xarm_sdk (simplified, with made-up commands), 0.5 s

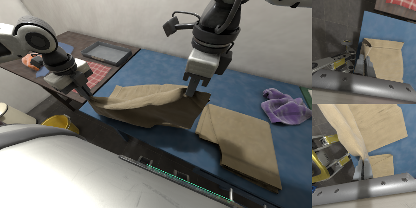R 326 2 1034, 0 0 -100, 100 -9 0, 4. L 261 362 937, 0 0 -100, 100 -9 0, 5. Base. Head 20 55. Camera 108 25 1248, 54 20 -82, 34 -94 0
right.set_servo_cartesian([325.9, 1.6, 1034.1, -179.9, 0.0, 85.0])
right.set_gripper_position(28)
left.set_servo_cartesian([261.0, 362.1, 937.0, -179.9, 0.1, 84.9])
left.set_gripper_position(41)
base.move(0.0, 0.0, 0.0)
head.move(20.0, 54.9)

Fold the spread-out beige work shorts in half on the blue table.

right.set_servo_cartesian([326.0, -4.4, 1033.9, -179.9, -0.1, 84.2])
right.set_gripper_position(0)
left.set_servo_cartesian([267.6, 357.5, 936.8, -179.9, 0.1, 83.6])
left.set_gripper_position(0)
base.move(0.0, 0.0, 1.7)
